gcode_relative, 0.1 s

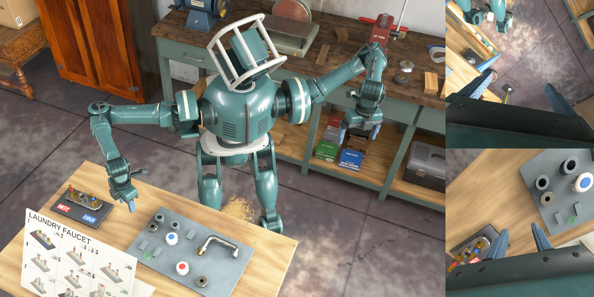R 295 -473 116, -2 -1 -100, 82 57 -2, 48. L 310 354 325, 0 0 -100, 0 100 0, 110. Base. Camera 1277 -284 1384, -68 12 -72, 17 98 -1

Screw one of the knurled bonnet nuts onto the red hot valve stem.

T1 G91 G1 X10.9 Y17.4 Z-8.7
